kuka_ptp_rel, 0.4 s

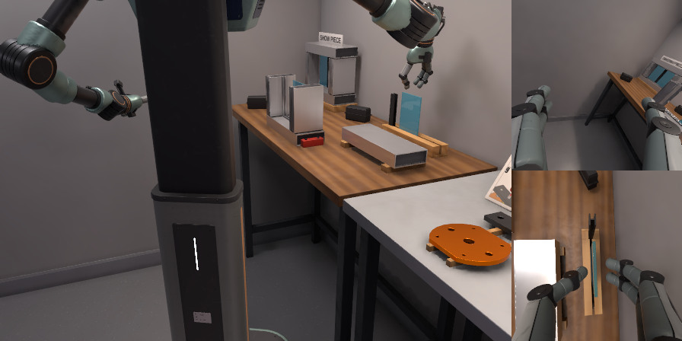R joints 13 55 72 62 -73 45, 526 -591 1092, 36 6 -93, 46 -88 12, 26, tips 0 -22 145, 12 21 146, -12 21 147. L joints -47 25 113 58 17 74, 379 331 1057, 98 0 -20, 8 -94 34, 126, tips 0 75 145, 12 -74 147, -12 -74 147. Torso joints 936. Base. Camera -1037 -304 1386, 92 16 -37, 16 -99 -4

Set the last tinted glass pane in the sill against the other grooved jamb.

R: PTP_REL {A1 0.42, A2 -3.09, A3 -3.30, A4 -2.43, A5 2.11, A6 -1.87}
R: GRIP(18.0)
R: SET_thumb({thumb_x 0.0, thumb_y 4.2, thumb_z 0.0})
R: SET_index({index_x 0.0, index_y -4.9, index_z 0.1})
R: SET_middle({middle_x 0.0, middle_y -4.0, middle_z 0.0})
